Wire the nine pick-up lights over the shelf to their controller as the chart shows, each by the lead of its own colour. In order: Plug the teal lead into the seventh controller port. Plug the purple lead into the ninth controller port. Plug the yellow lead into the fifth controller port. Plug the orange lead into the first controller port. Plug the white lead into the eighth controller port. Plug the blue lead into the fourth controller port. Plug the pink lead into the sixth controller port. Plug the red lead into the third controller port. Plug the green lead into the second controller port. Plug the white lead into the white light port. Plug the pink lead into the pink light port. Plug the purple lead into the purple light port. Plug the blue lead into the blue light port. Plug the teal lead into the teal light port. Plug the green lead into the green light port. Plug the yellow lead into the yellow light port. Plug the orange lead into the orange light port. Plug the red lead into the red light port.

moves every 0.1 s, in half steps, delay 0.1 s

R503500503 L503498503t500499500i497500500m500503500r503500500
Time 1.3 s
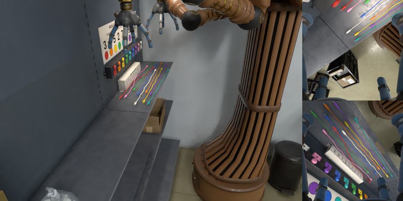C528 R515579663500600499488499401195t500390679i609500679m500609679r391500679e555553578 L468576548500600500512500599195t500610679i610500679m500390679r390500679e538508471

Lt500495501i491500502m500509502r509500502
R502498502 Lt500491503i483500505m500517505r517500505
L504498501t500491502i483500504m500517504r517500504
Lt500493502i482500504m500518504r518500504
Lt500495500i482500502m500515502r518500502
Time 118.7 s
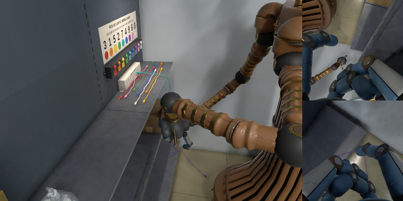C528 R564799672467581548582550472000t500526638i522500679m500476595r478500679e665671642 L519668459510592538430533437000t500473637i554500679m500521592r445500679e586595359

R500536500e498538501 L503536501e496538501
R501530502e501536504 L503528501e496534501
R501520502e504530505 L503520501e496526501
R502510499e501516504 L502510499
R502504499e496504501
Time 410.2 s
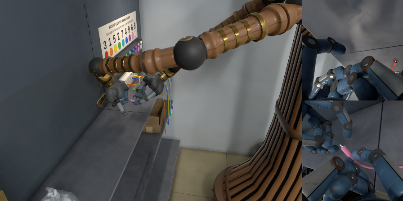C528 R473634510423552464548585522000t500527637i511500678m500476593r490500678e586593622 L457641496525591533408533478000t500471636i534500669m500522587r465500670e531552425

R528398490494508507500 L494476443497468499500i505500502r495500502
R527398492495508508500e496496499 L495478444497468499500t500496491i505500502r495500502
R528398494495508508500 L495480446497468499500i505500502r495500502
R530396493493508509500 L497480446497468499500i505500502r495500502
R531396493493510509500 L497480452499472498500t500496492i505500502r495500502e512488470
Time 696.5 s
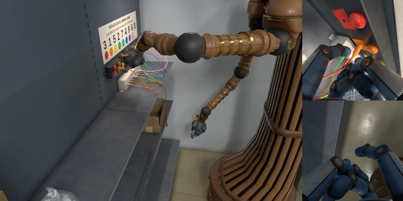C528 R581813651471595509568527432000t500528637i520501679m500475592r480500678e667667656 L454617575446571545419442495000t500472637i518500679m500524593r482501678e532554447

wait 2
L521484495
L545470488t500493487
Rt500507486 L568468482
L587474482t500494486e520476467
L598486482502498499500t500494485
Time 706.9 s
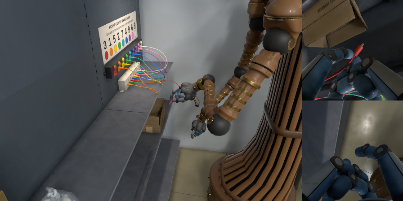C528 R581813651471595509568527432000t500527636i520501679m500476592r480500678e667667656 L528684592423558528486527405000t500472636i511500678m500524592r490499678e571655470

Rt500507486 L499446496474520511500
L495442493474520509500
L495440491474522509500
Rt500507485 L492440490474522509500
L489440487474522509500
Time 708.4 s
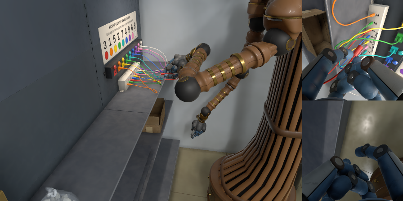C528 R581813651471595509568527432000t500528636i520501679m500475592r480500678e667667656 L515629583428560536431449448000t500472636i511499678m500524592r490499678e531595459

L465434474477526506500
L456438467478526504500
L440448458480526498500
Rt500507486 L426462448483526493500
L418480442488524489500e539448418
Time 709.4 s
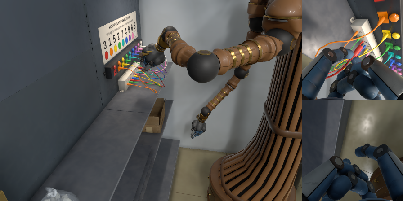C528 R581813651471595509568527432000t500528636i520501679m500475592r480500678e668667656 L481614561450575544415447495000t500472636i511499678m500525592r490499678e541566429

L415512475501506491500
L421508494501504496500
Rt500507486 L440506504
L461504510e482496528
L481500507e487496522
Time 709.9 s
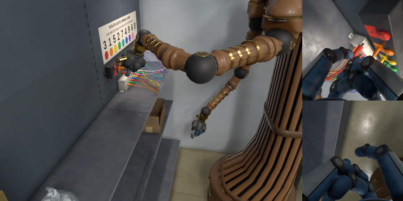C528 R581813651471595509568527432000t500528636i520501679m500476592r480500678e668667656 L458617555460579547411454500000t500472636i511499678m500524592r490499678e539568432

Rt500507485
hold
hold
hold
hold
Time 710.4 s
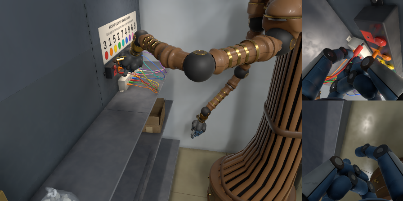C528 R581813651471595509568527432000t500528636i520501679m500476592r480500678e667667656 L456618556459578547411454500000t500472636i511499678m500524592r490499678e538567434

Rt500507486
L504498501
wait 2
Rt500506485
hold
L498498501499500498500
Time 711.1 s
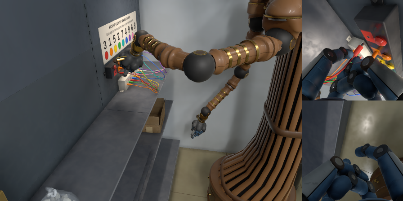C528 R581813651471595509568527432000t500528637i520501679m500476592r480500678e667667656 L456618556459578547411454500000t500472636i511499678m500524592r490499678e538568434

L494498502497502499500
L491496503497502499500
L491496503499502498500
Rt500507486 L491498503499502498500
L492498501
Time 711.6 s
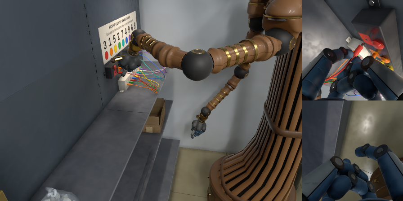C528 R581813651471595509568527432000t500527636i520501679m500475592r480500678e667667656 L454617557461580546411455502000t500473636i511499678m500524592r490499678e537567436

L496496499
L498498501
L496498501
L497500503
L497500503
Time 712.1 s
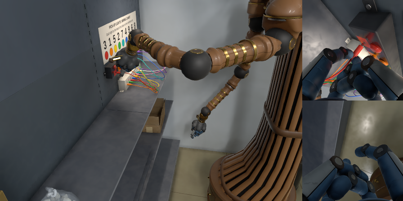C528 R581813651471595509568527432000t500528636i520501679m500475592r480500678e667667656 L451617557461580546411455502000t500472636i511499678m500525592r490499678e536567438

L496498501
L496496499
Rt500507486 L494496500
L494496502
hold
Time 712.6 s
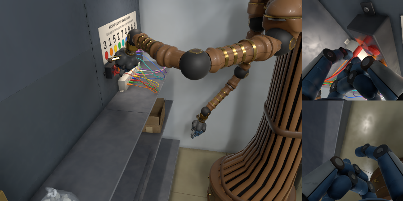C528 R581813651471595509568527432000t500528636i520501679m500476592r480500678e667667656 L450617558461580546410456502000t500472636i511497678m500524592r490497678e535567439

Rt500507485 L498498501498500501500
hold
hold
L494498500
L489496500
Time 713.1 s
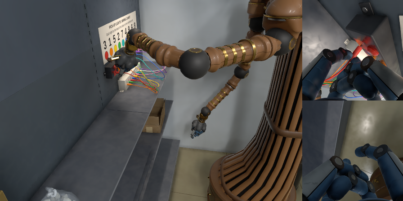C528 R581813651471595509568527432000t500528636i520501679m500476592r480500678e667667656 L450617558462580545410456503000t500473636i511497678m500524593r490497678e535567440

Rt500507486 L486496503
L484498503
R500500500 L484498502
L483498500
hold
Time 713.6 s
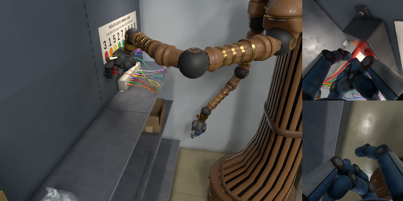C528 R581813651471595509568527432000t500528637i520501679m500476592r480500678e667667655 L447617559462581545410456503000t500473636i511492678m500524592r490493678e534567442

Rt500506485 L492498503t500493488
L500500500r512507493e500498500
L508502499e502496495
L513502500r513506493
Rt500507486 L515502499t500494486i486503492r513503493
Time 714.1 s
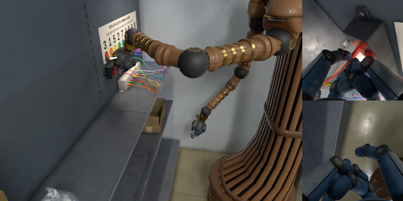C528 R580813651471595509568527432000t500527636i520501679m500475592r480500678e667667656 L448617558462580545410456503000t500472637i511495678m500524592r490495678e534567441

Lt500494484i487501492
hold
hold
Lt500493488i507500501r493500501
Lt500493487
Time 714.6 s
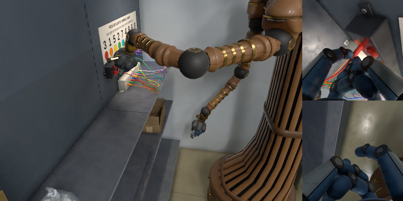C528 R580813651471595509568527432000t500528637i520501679m500475592r480500678e668667656 L449618558461580545411455503000t500472636i511499678m500524592r490499678e535567440

L504498499i507500501r493500501
Lr493500500
Lt500494485i501501500r497500500
Li499501500r500501500
Rt500507486
hold
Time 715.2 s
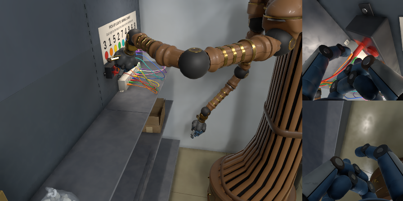C528 R581813651471595509568527432000t500528636i520501679m500476592r480500678e668667656 L449618558461580545410456503000t500473636i518500679m500525592r482500679e535567440

Lt500493486
Rt500507485
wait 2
L520484495
L539470490
Rt500507486 L558462484
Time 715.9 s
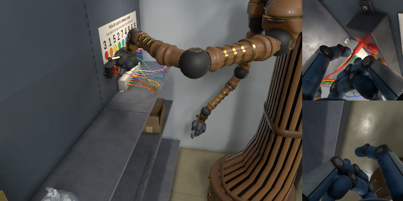C528 R580813651471595509568527432000t500528636i520501679m500476592r480500678e668667656 L452616557461580545411455502000t500472636i517500679m500525592r482500679e535566439

L571460479e527476456
L582464473e529476456
L587472471e534484452
Rt500506485 L590480468e538488451
L592488467t500493486e541490449
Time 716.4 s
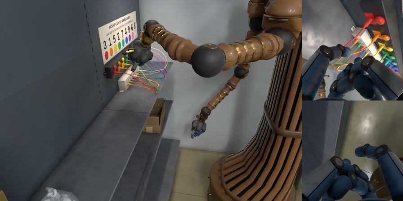C528 R581813651471595509568527432000t500528637i520501679m500476592r480500678e667667656 L475606549460580545411455502000t500472636i517500679m500525592r482500679e546560423

L593494469e542494451
L593500469e543500453
Re492496494 L592504467e543504455
L590504468e544504457
Rt500507486 L583504471t500494485e542504462
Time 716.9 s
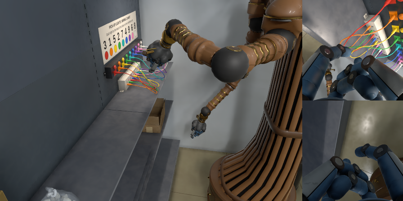C528 R580813651471595509568527432000t500527636i520501679m500475592r480500678e667667655 L500606540460580545411455502000t500472636i517500679m500525592r482500679e559559409

L572506476e537502468
L555504482t500493486
L540502488
L521500495
L508500499
